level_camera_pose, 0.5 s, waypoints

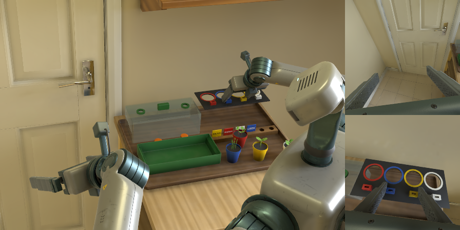R 288 1115 1805, -18 79 59, 95 0 30, 82. L -199 806 967, -56 54 63, 77 6 63, 128. Base. Camera 1248, 3 56 83, 100 -5 0
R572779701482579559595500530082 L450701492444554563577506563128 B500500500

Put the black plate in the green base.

R541772661483580557595499530077 L450702492444554564577506563128
